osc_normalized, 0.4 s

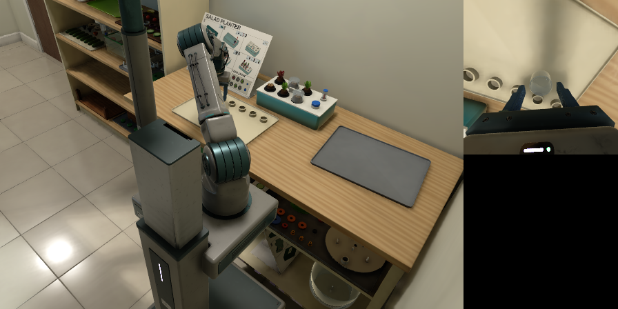R 510 446 59, 5 4 -100, -49 87 0, 64. Base. Camera -504 -473 906, 59 47 -66, 65 -76 4

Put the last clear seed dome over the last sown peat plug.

[-0.002, -0.005, -0.122, 0.000, 0.000, 0.000, -0.17, 0.000, 0.000, 0.000]
